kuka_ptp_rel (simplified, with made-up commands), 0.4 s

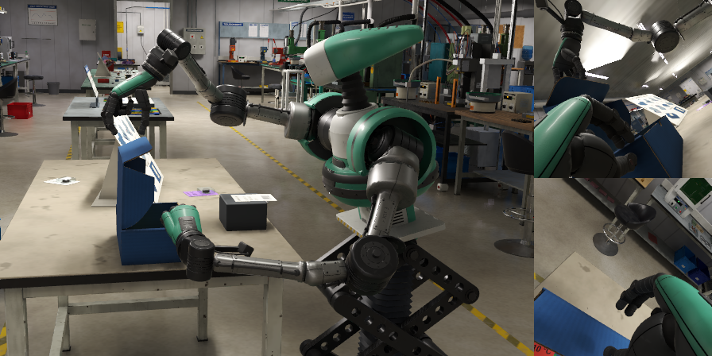R joints 112 8 -61 66 53 -97 48, 647 4 288, 1 0 -100, 100 0 1, 46, tips 15 16 125, 24 77 125, 7 77 125, -10 41 66, -21 39 60. L joints 40 41 -22 83 142 -71 -87, 539 136 78, 10 -86 -50, -5 49 -87, 11, tips 15 -34 124, 24 -60 125, 7 -61 125, -10 -40 66, -22 -39 60. Torso joints 156. Base. Camera 706 1536 494, -24 -95 -20, -97 24 3

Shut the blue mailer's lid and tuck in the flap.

R: PTP_REL {A1 -0.05, A2 -2.06, A3 0.05, A4 -5.70, A5 1.87, A6 -0.07, A7 -2.76}
R: GRIP(45.6)
L: PTP_REL {A1 -0.03, A2 -0.57, A3 -0.03, A4 -0.86, A5 -0.37, A6 -0.44, A7 -0.53}
L: GRIP(0.0)
